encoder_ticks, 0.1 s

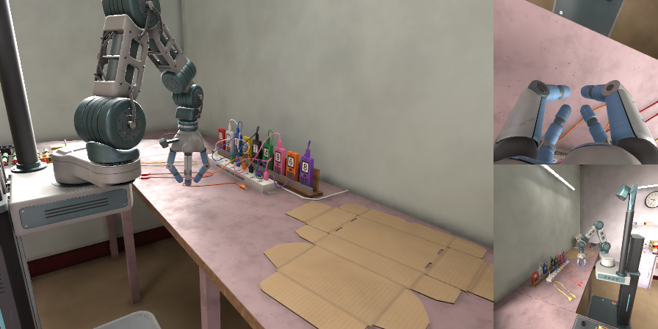R joints 72 -101 13 132 -4 35 -33, 357 0 64, -2 6 -100, 43 90 4, 32, tips 0 -25 158, 25 0 157, 0 25 157, -25 0 157. Torso joints 578. Base. Camera -42 -921 416, 54 79 -30, 83 -56 1
2869,903,2196,3545,1999,2444,1668,32,0,-25,158,25,0,157,0,25,157,-25,0,157,578,0,0,2048

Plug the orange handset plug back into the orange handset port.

2878,939,2206,3526,1976,2444,1745,32,0,-25,158,25,0,157,0,25,157,-25,0,157,578,0,0,2048
